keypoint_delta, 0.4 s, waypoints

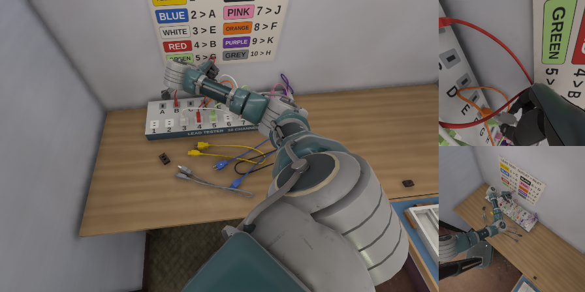R -9 530 607, 70 71 10, -13 -1 99, 7, tips 18 30 124, 16 59 126, 7 45 63, -10 43 56, -22 42 51. Base. Head -45 57. Camera 692, 0 84 54, 100 0 0

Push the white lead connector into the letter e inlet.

R498559533498501510500500496t501534486i507466482m500500500r500500500l501499501 B500501500
